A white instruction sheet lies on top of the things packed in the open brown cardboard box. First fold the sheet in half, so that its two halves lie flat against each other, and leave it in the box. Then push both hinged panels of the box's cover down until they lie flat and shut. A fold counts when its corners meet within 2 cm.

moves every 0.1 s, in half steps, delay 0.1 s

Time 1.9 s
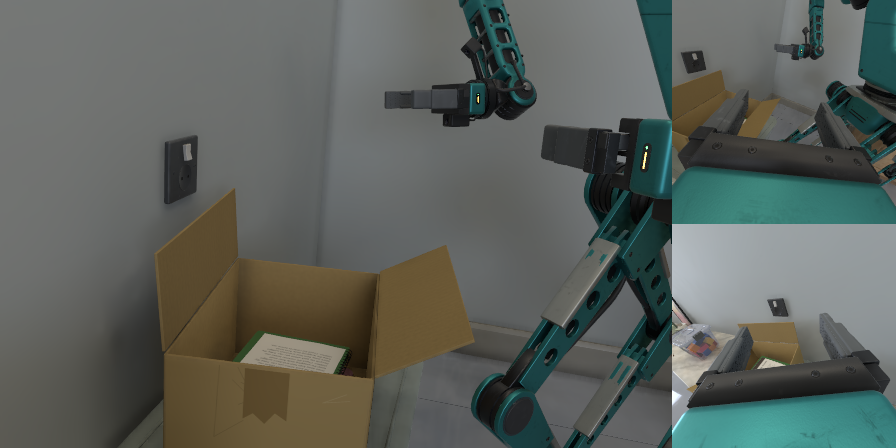C516 R528517502406507468468511594094e559450550 L560515379484507598599498516094e641514339

hold
R495510489500502496500
R484524470501504488500
R471542450503508479500
R464558435505512472500
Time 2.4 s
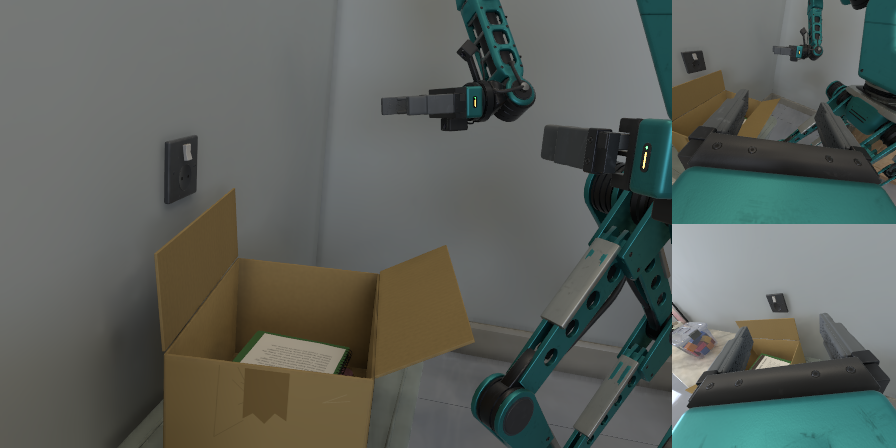C516 R524522496406516471473512595094e557454550 L560514379484507598599498516094e641514339

R462564425503512468500
R461566423502512466500
R463566423504512465500
R463566423504512465500
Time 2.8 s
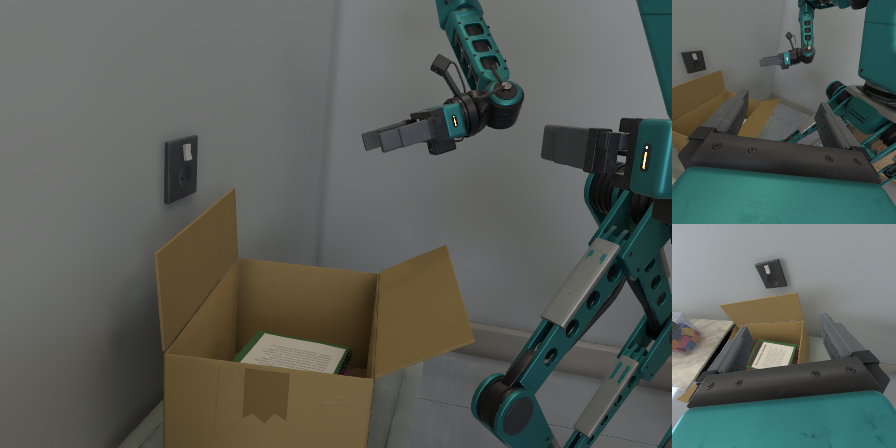C516 R516535481409536479484515598094e551464546 L560514379484507598599498516094e641514339

R463564423504512465500
R463564423504514465500
R463564424505514467500
R465564424505512467500e454544422
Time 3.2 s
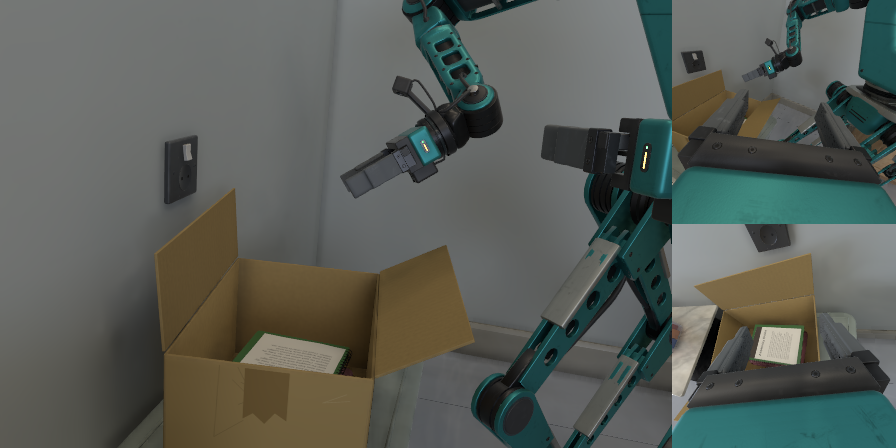C516 R507551462421561491499514599094e539481530 L560515379484507598599498516094e641514339

R465564424504512465500
R465564424504512465500
R467564427502512466500
R470566434503512468500
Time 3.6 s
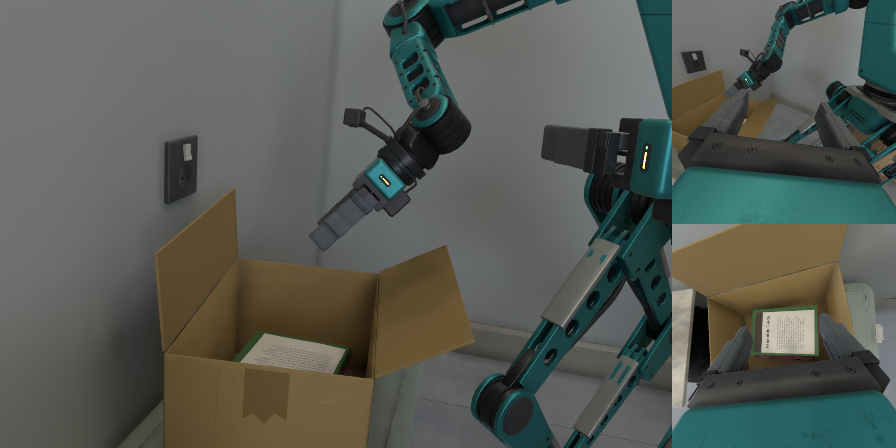C516 R499565445439579499511509599094e531490512 L560515379484507598599498516094e641514339

R470572454504512470500
R471580476503510472500
R472588495502508475500
R475592507501508478500
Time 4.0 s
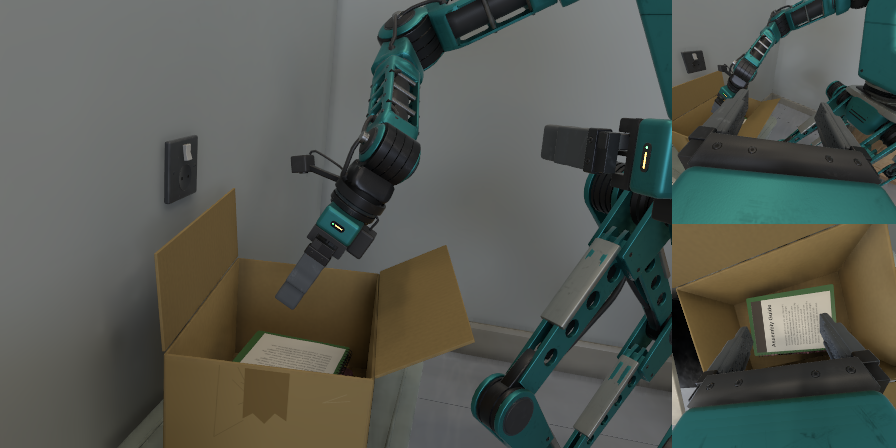C516 R493583438457590506520503598094e530496497 L560514379484507598599498516094e641514339

R478580510501508482500
R484558509501506488500
R490532507501502493500
R495512504501500497500
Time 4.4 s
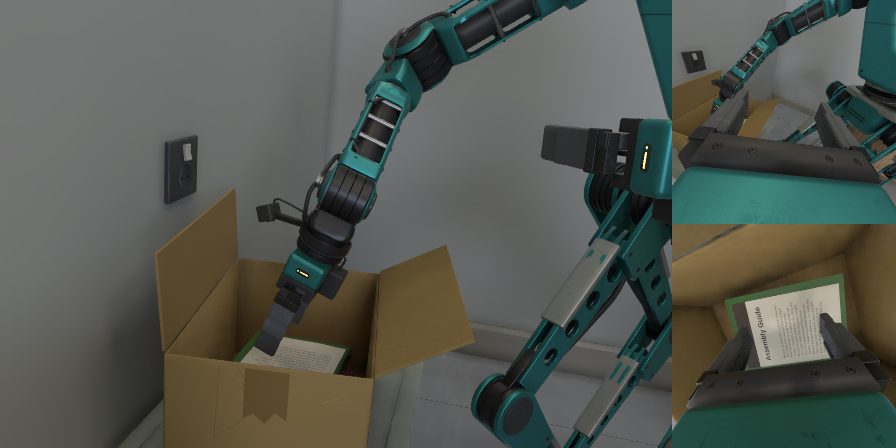C516 R489596439467594508525500597094e532501489 L560515379484507598599498516094e641514339

hold
hold
R503526501
R504548500500498500500
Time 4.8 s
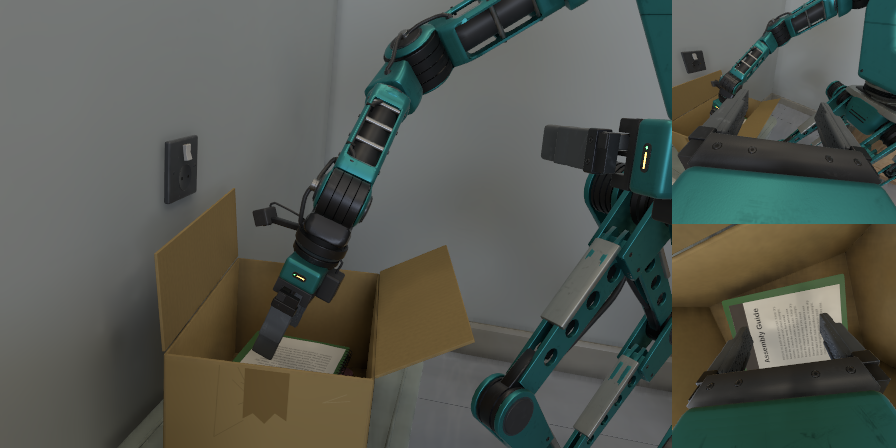C516 R489598440467594508525500597094e533502488 L560514379484507598599498516094e641514339

R504548500
R503534501
R503526501
R500520500
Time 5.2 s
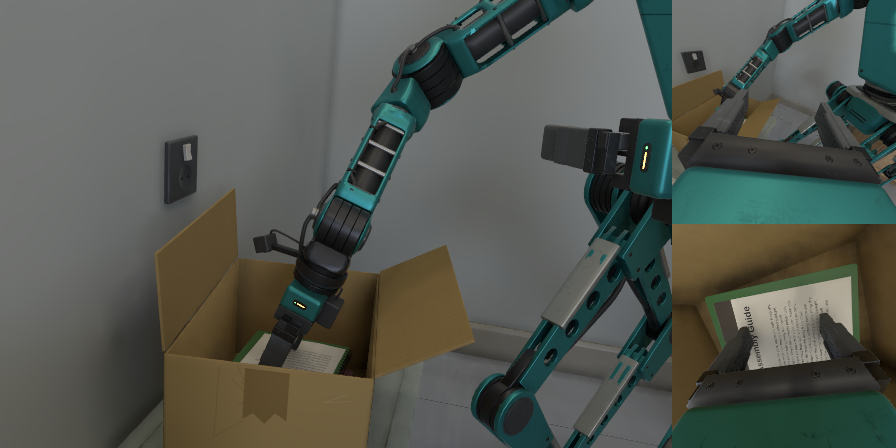C516 R490607440467594508524500597094e536507483 L560514379484507598599498516094e641514339

R500512500
R501512502500500500490
R501512502500500500490
R501512502500500500490
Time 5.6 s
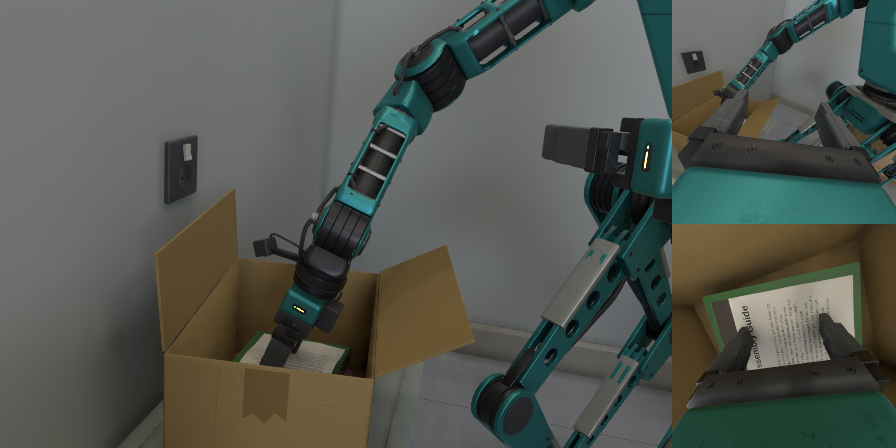C516 R489607439467594508524500597085e536507482 L560514379484507598599498516094e641514339

R503512503500500500490
R503512503500500500490
R503512503499500498490
R503512503499500498490
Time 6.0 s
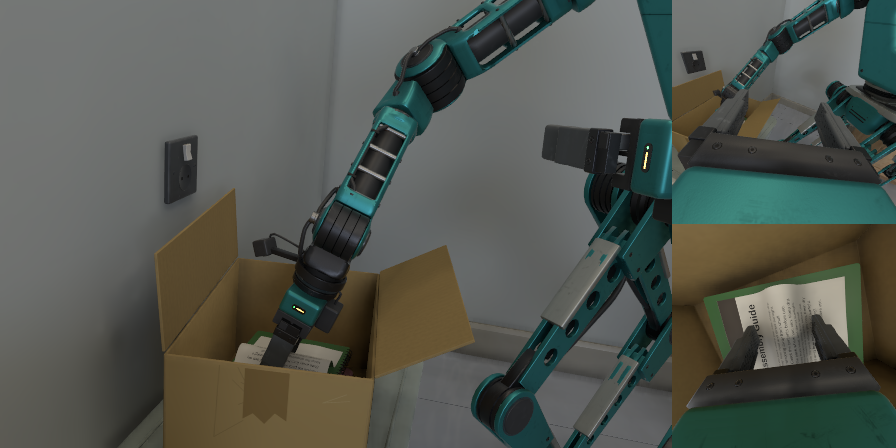C516 R489607439467594508524500597066e536507482 L560514379484507598599498516094e641514339

R503512503500500500490
R504512500500500500490
R504512500499500498490
hold
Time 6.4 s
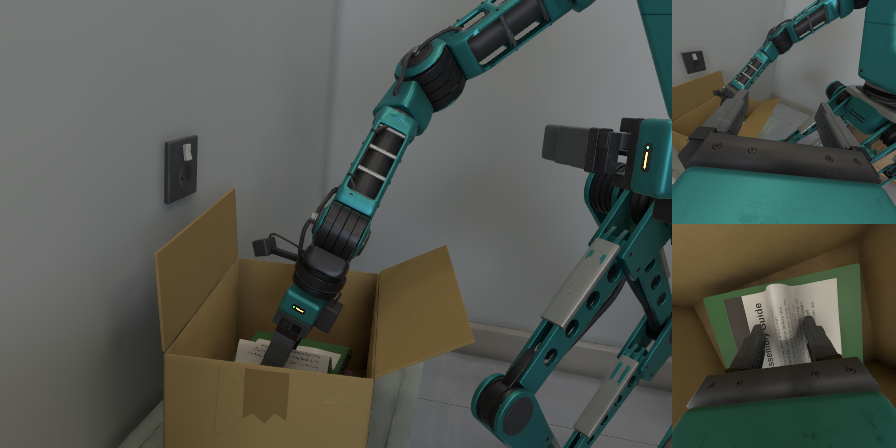C516 R489607439467594508524500597047e536507482 L560514379484507598599498516094e641514339

R503512503500500500497
hold
hold
R503504503499500498490
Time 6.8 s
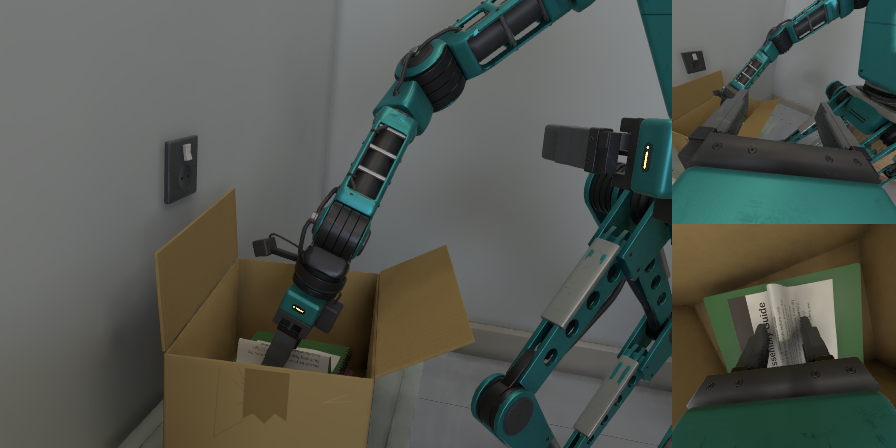C516 R489607439466594508524500597045e536507482 L560514379484507598599498516094e641514339

R503490503
R503476501500500500490
R499468498501500502490
R499476498500500500490
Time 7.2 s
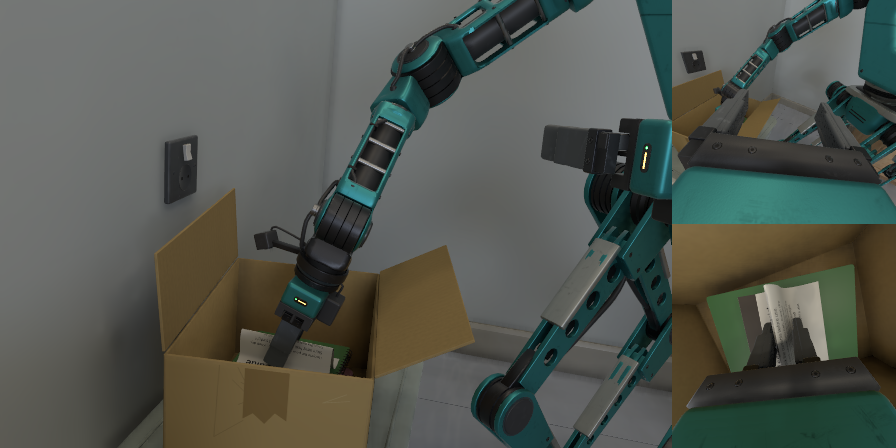C516 R490603440467594508524500597025e535506485 L560514379484507598599498516094e641514339

R498484501500500500490
R500490500500500500492
R500492500500500500493e495490502
R500492500
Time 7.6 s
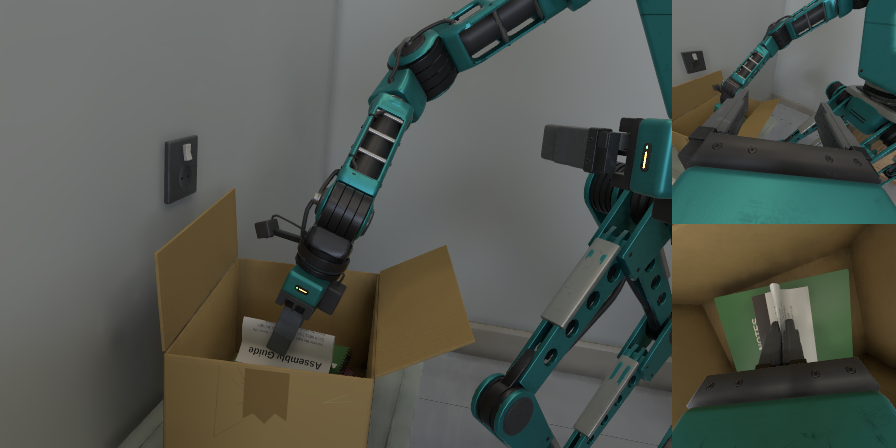C516 R490600440467594508524500597006e533503487 L560514379484507598599498516094e641514339

R498488501500500500495
R501480502
R500470500
R498470490492500501500
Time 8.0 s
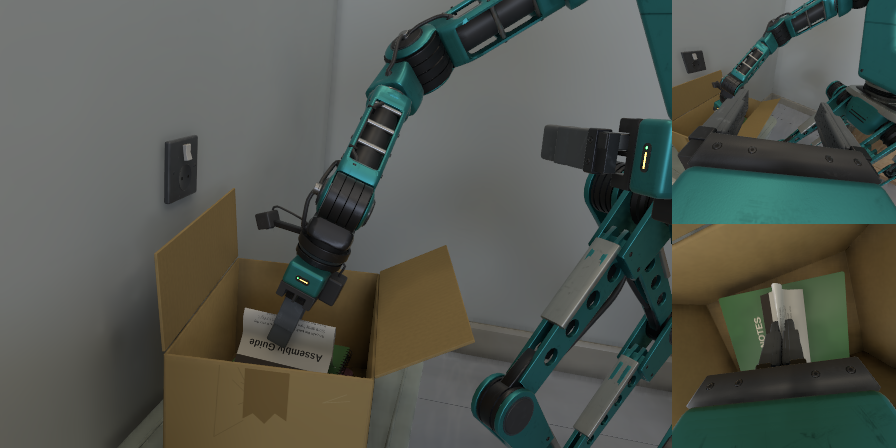C516 R490596440467594508524500597006e532501489 L560514379484507598599498516094e641514339

R492476473478500505500
R490484463470500507500
R493488459466500507500
R492492462465500509500
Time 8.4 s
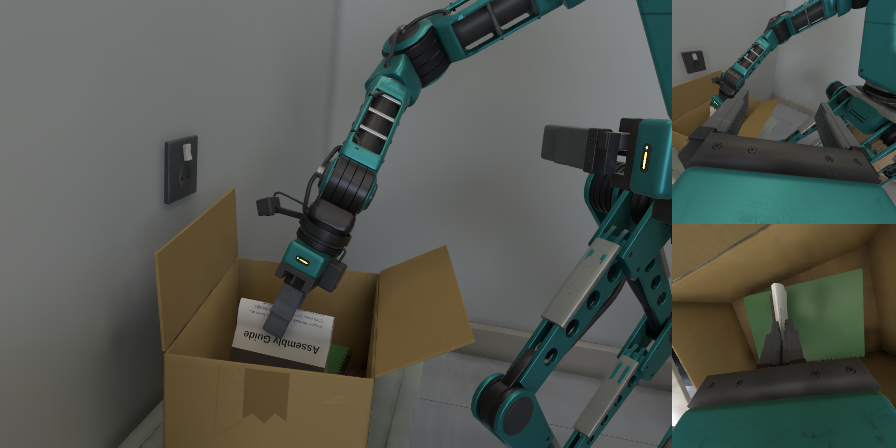C516 R488591433462592489523520595006e532500495 L560515379484507598599498516094e641514339

R492498464465500509500
R489502466467500509500
R490506467467500509500
R497508484472498506500
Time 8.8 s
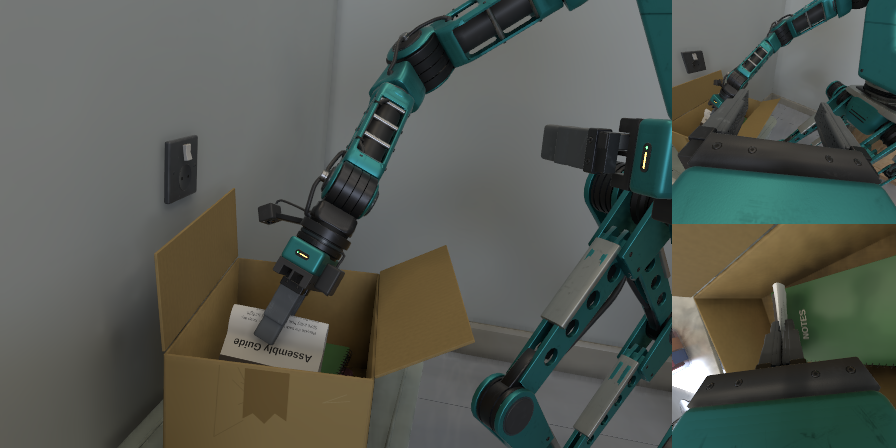C516 R486591425457584467521545587006e535503498 L560514379484507598599498516094e641514339

R504512514482498504500
R508516538490500502500
R513520549
R512522551
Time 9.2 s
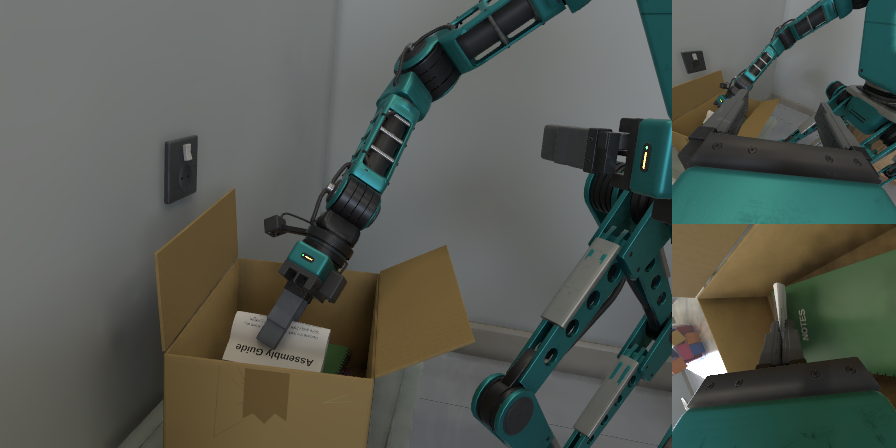C516 R487594430455580459520553582006e538505503 L560514379484507598599498516094e641514339

R512526545
R509528540
R508528538
R506520528501500502518
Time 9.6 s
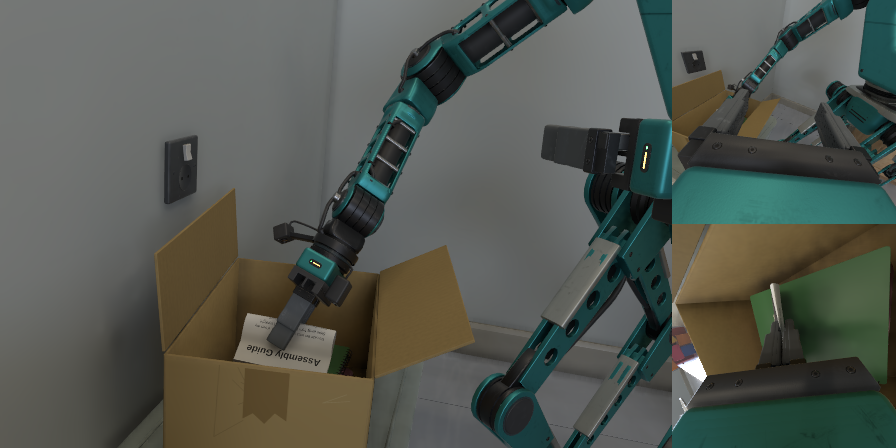C516 R490600440455580459520553582006e542506509 L560515379484507598599498516094e641514339

R504510514
hold
hold
hold
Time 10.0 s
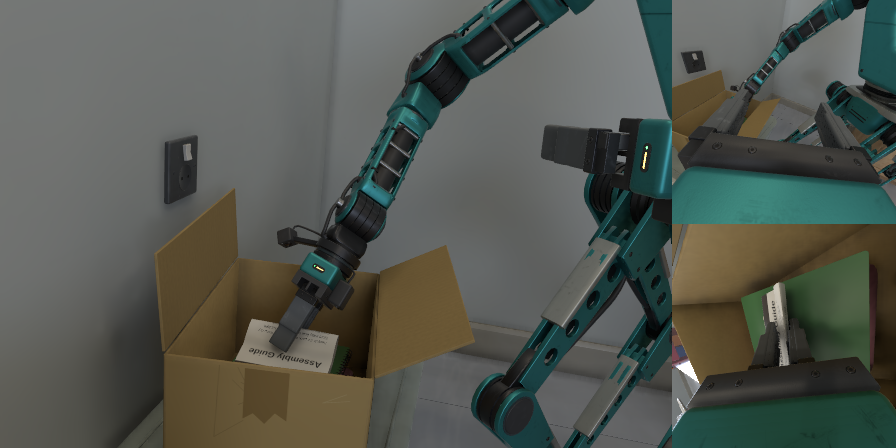C516 R490602442455579459520553582023e543507510 L560514379484507598599498516094e641514339

hold
R499498503507500497522
R502496510519500494500
R504494518528500494500
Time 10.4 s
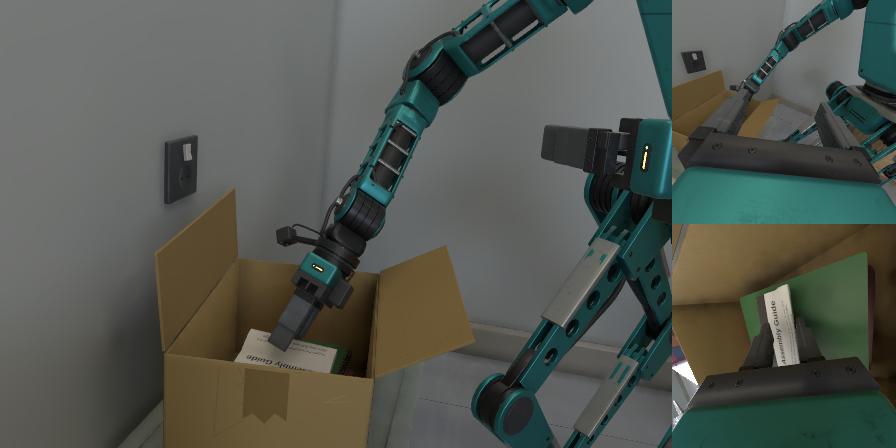C516 R490601443457583465521547586042e541505509 L560515379484507598599498516094e641514339

R507494525530500493500
R507492530530500493500
R507490530530500493500
R507486530530500493500
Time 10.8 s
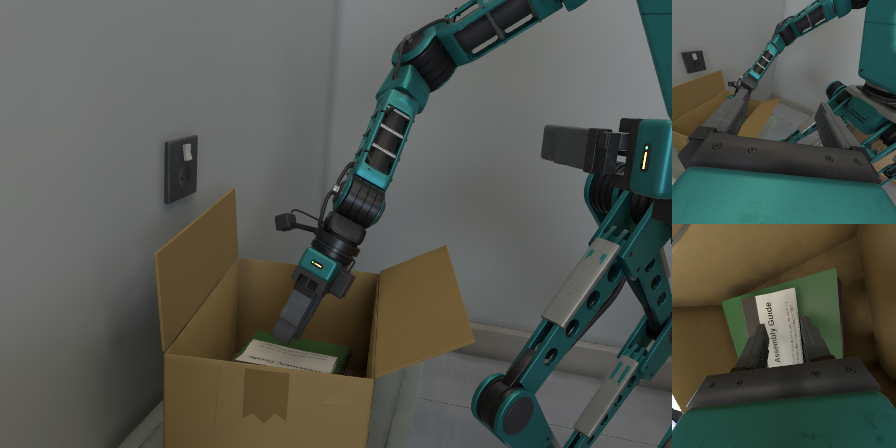C516 R492599449461591485523526594046e536500507 L560515379484507598599498516094e641514339

R507482530531500490500
R508478527529500491500
R505476522525500493500
R503480516518500496500
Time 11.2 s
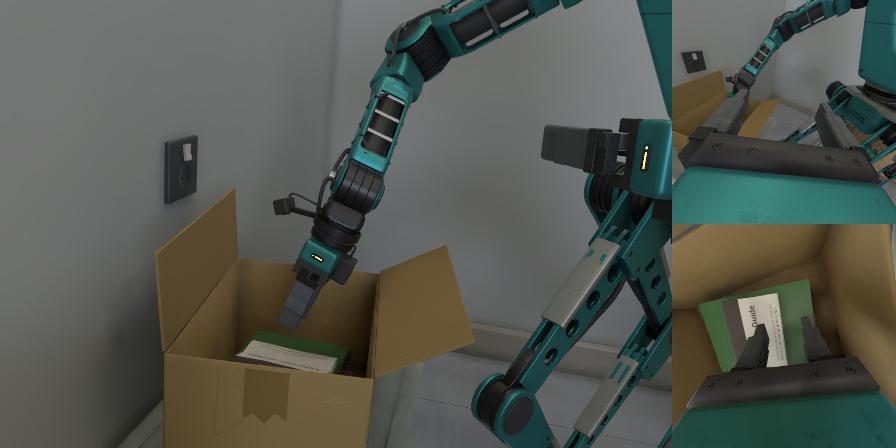C516 R493595455466594502523506597046e534497506 L560515379484507598599498516094e641514339

R501490506508500499500
hold
hold
hold
hold
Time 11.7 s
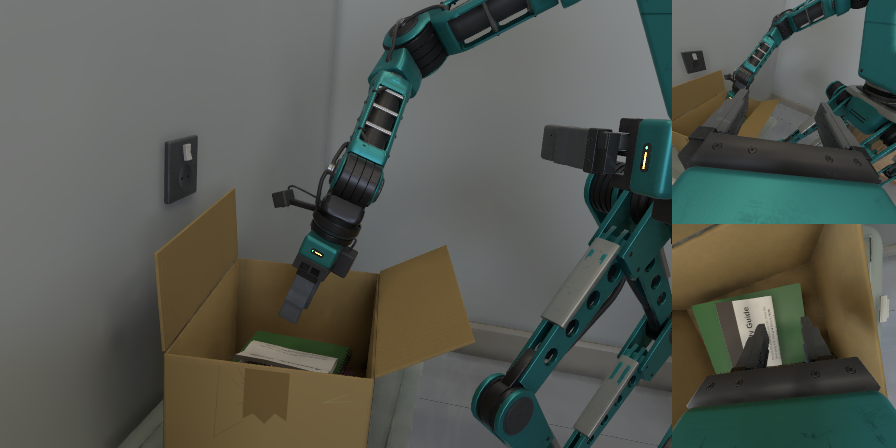C516 R493593456467594508523500597046e533496506 L560515379484507598599498516094e641514339

hold
R478516490502502504473
R455532483501504508460
R455538483501504508460
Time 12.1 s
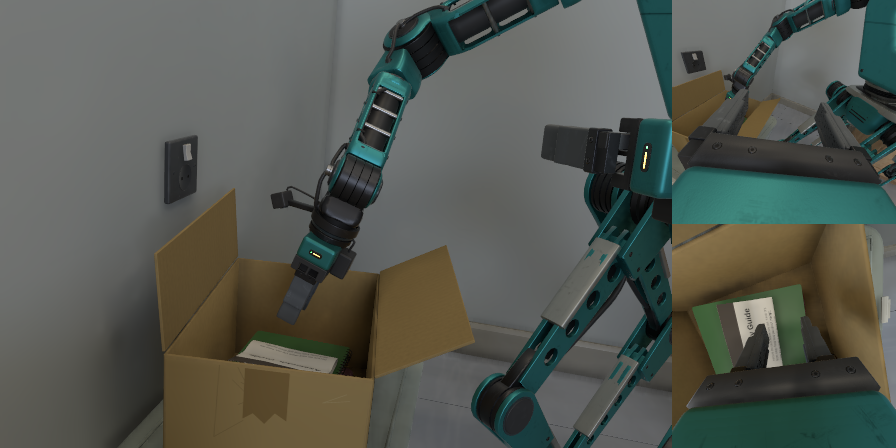C516 R490596455465593509524500597046e533499500 L560514379484507598599498516094e641514339

R464536488501502508460
R479536492502502505464
R492536497
R497530499
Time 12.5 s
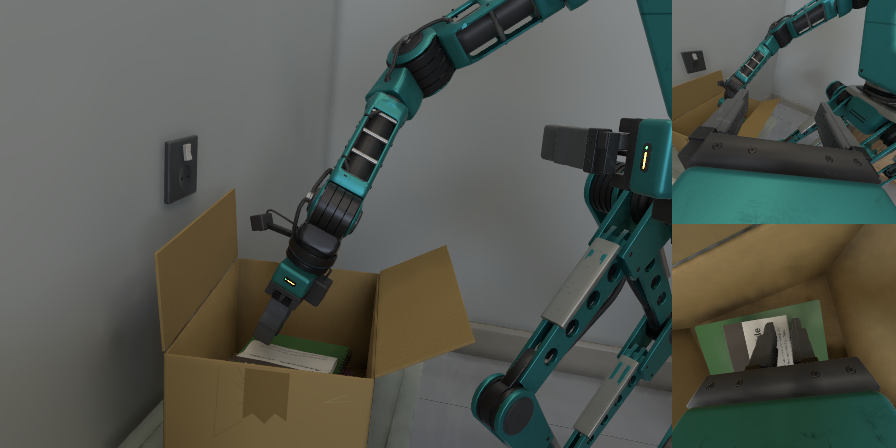C516 R484604452461592511526500596014e535504491 L560515379484507598599498516094e641514339

R500522500
hold
R503508503
R505490502498500495500
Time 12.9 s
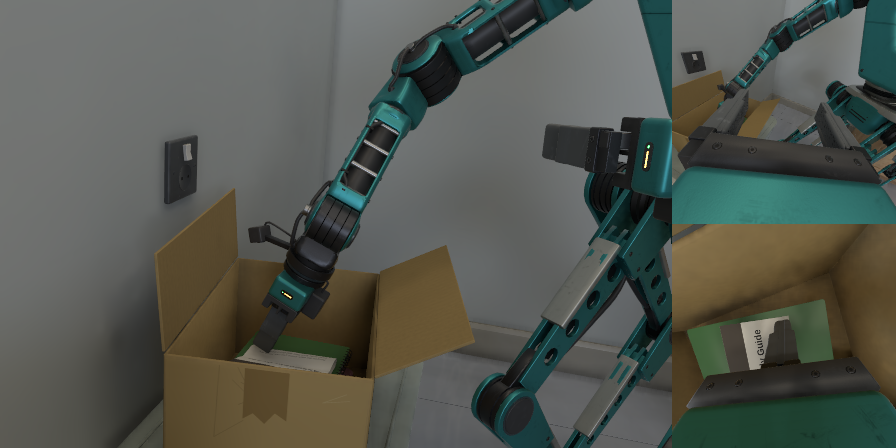C516 R483606452461591511526500596000e535505489 L560514379484507598599498516094e641514339

R513468499498500490500
R531464490496500486500e484472532
R552480485494500483500
R565498484495500480500
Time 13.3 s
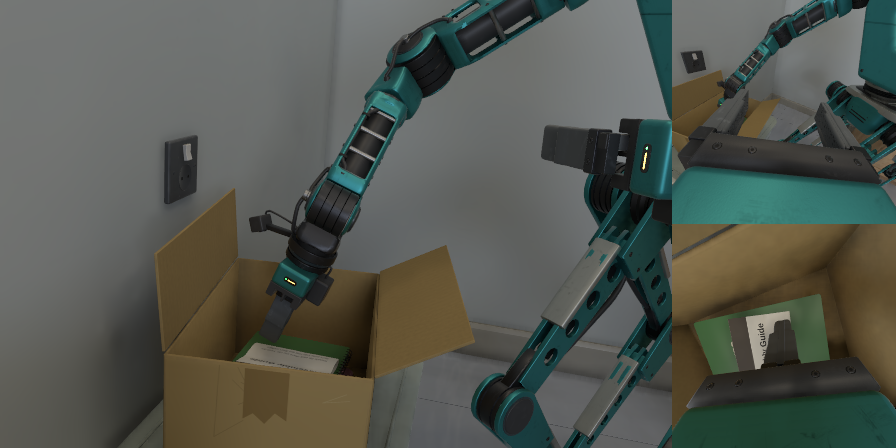C516 R488601451468595508526500597000e533501496 L560515379484507598599498516094e641514339

R565508484496500482500
R543522489496500486500
R518534496497500488500
R504534498
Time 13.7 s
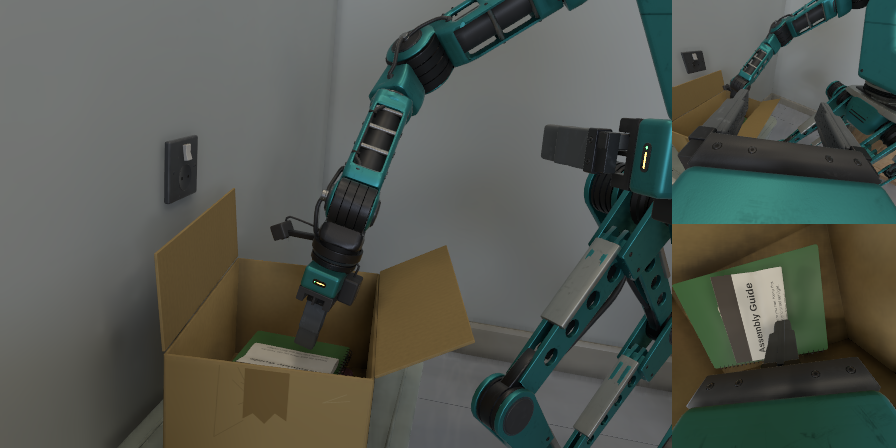C516 R499604448480598505526500596000e534503495 L560514379484507598599498516094e641514339

R502526499
R502514499
R503508501
R503486501
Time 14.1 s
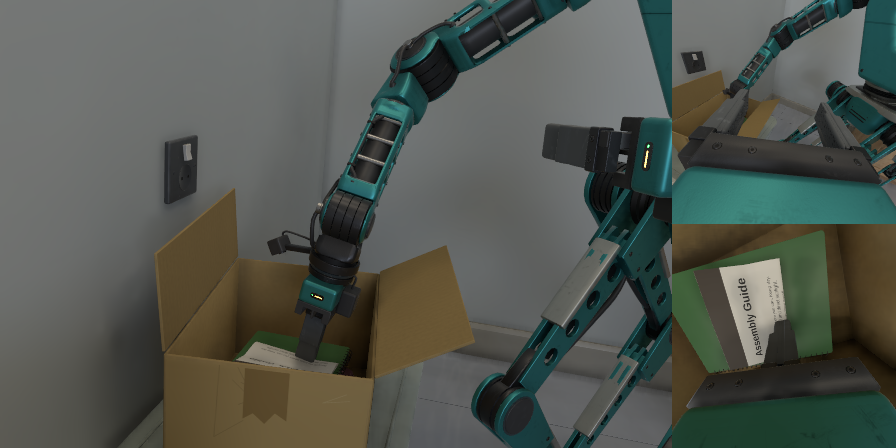C516 R499607448482598505526500597000e535504493 L560514379484507598599498516094e641514339

R503458503501500502500
R502432504501500508500
R506424504504500514500
R511422506505500520500
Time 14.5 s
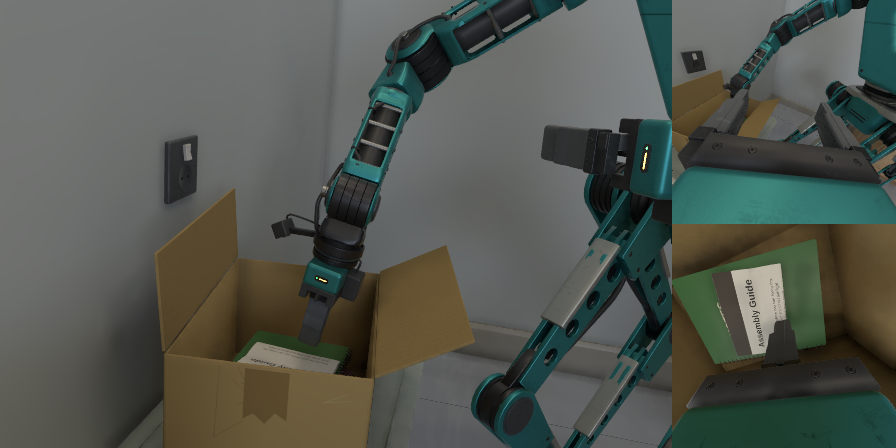C516 R500597448478597506526500597000e532498501 L560515379484507598599498516094e641514339

R515420509507500525500
R515418509508500527500
R512422508507500525500e492474521
R507452506506502517500
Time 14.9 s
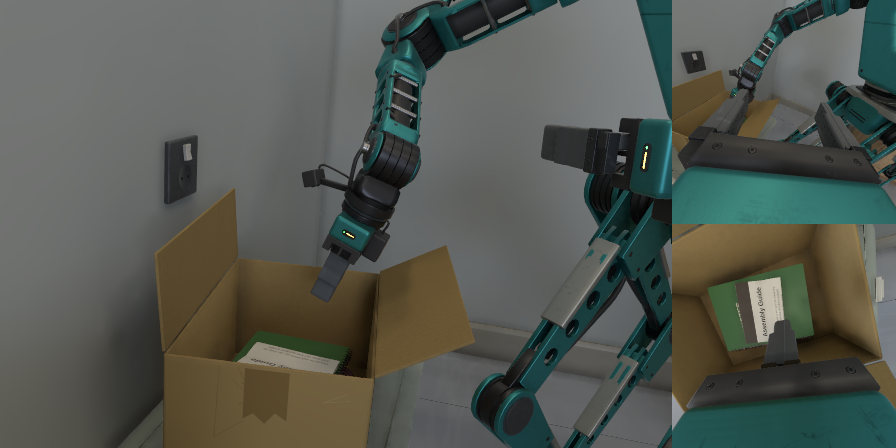C516 R504579450461591510526500597000e531492509 L560515379484507598599498516094e641514339

hold
hold
R500500500
R504498498500498500500
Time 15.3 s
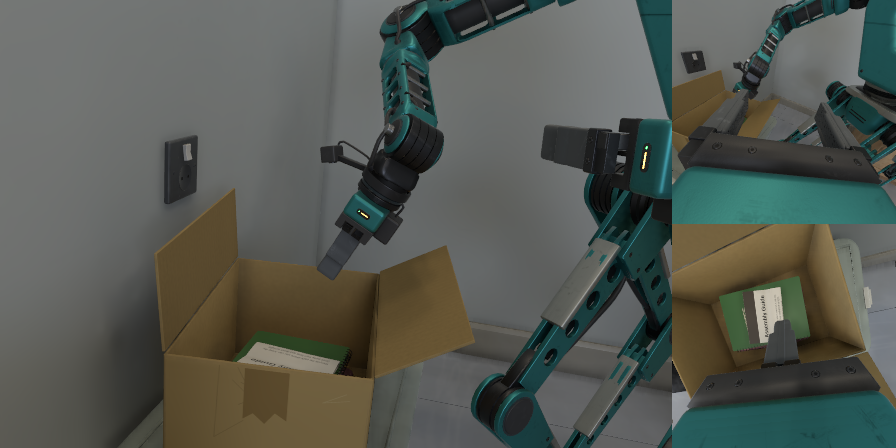C516 R504575450456589512527500596000e531492509 L560514379484507598599498516094e641514339

R522490490499494503500
R543482483499490507500
R567474474501484513500
R583466465502480514500
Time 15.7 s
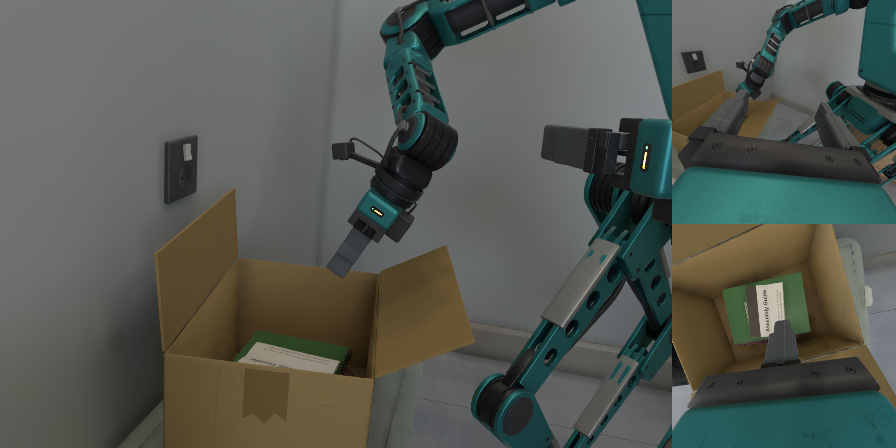C516 R511573448452587509521501598000e532493508 L560514379484507598599498516094e641514339

R587462460500480515500
R590462461500478515500
R590462461500478515500
R588466462501480517500
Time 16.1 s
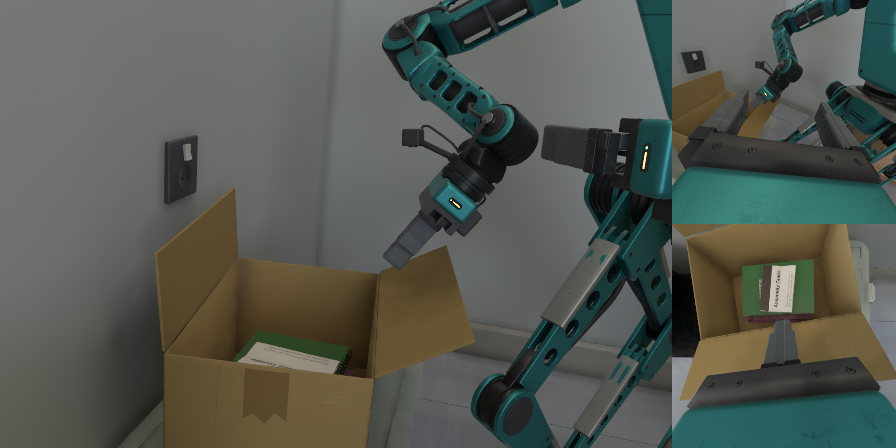C516 R528565440443582502506502600000e532497504 L560515379484507598599498516094e641514339

R586484467502480514500
R583506475501480513500
R562532487501484513500e525536458
R537554494500488511500
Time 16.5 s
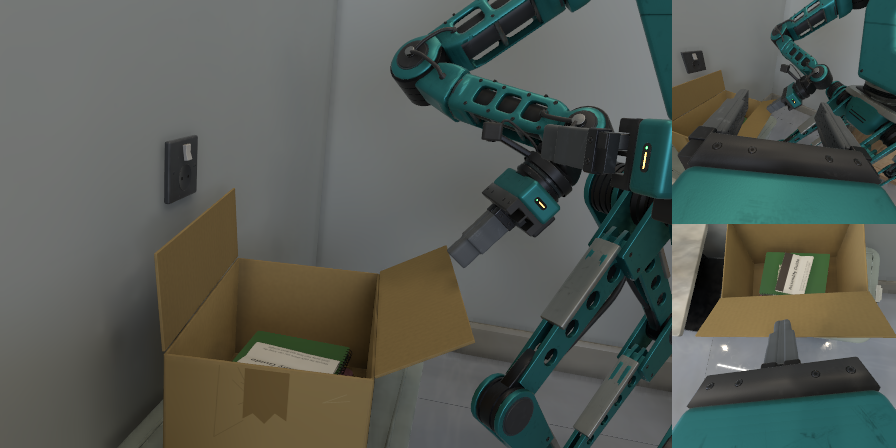C516 R549562433434574492489501599000e538508491 L560514379484507598599498516094e641514339

R504568498501490506500
R479568503500492504500
R459526506
R445480505500498500500
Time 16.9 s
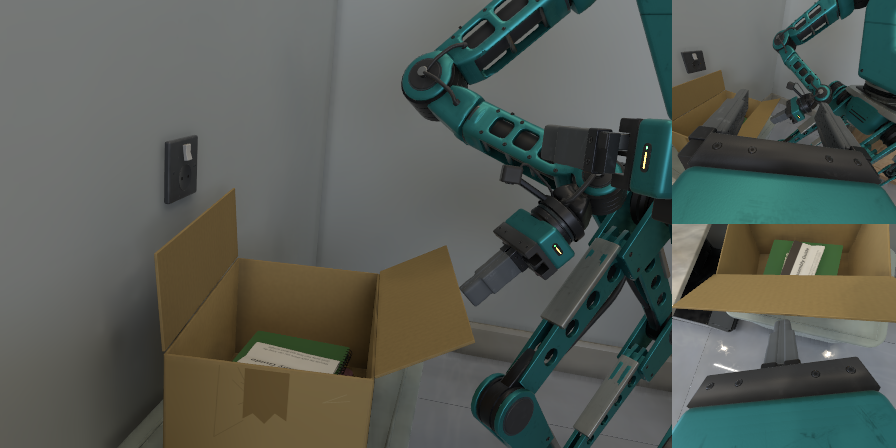C516 R548576433430571488483500598000e539509491 L560515379484507598599498516094e641514339

R435452503
R430446505
R418458509
R411474507
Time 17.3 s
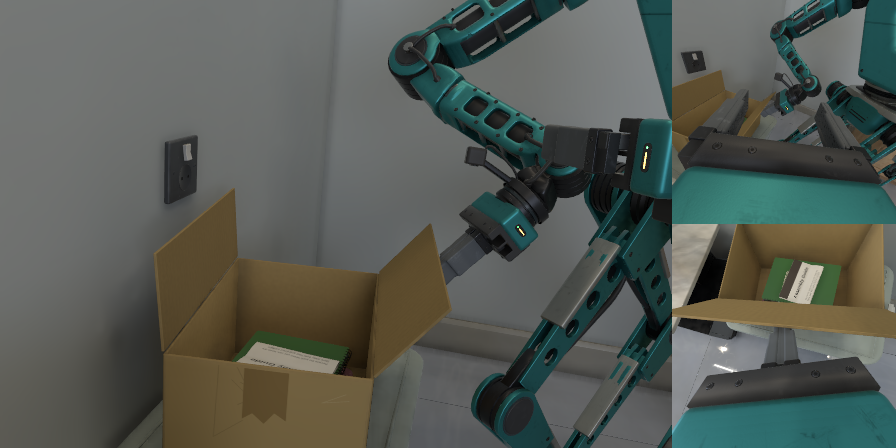C516 R534566434430571487482500598000e532499499 L560515379484507598599498516094e641514339

R408492506
R409508508
R409518508e489470514
R414524508
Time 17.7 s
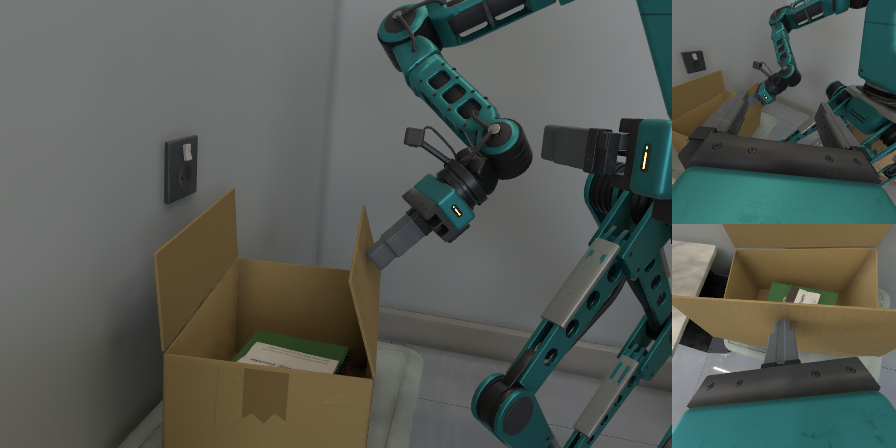C516 R513565436430571487482500598000e529491504 L560514379484507598599498516094e641514339

R428540506
R447554504
R470552502
R488542503
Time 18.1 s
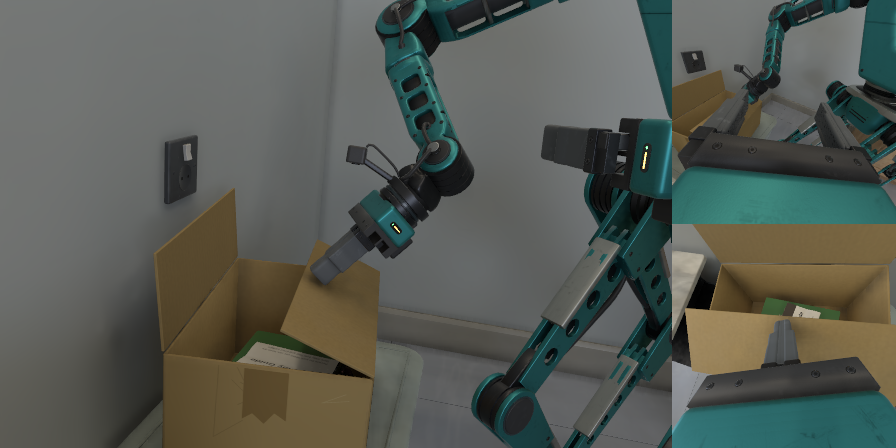C516 R499575437430571487482500598000e529492502 L560515379484507598599498516094e641514339

R497528499
R500518500
R500510500
hold
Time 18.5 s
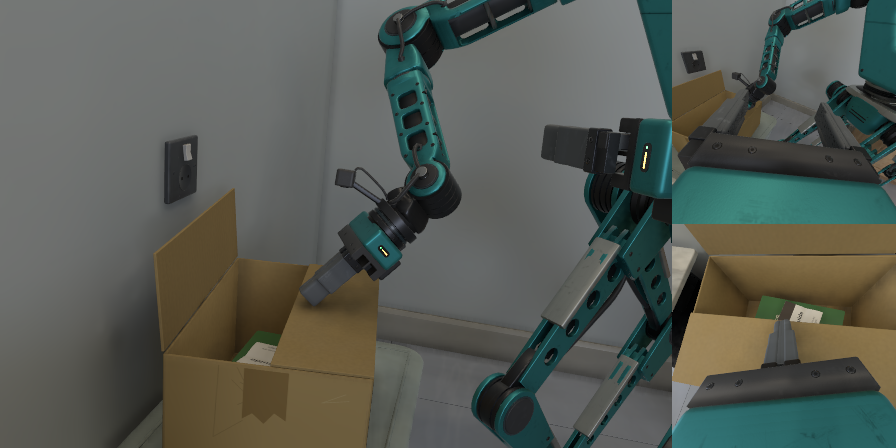C516 R498580437430570487482500598000e530494501 L560514379484507598599498516094e641514339

hold
R500494500
R496476500
R472452497501502497500
R448440493500502496500
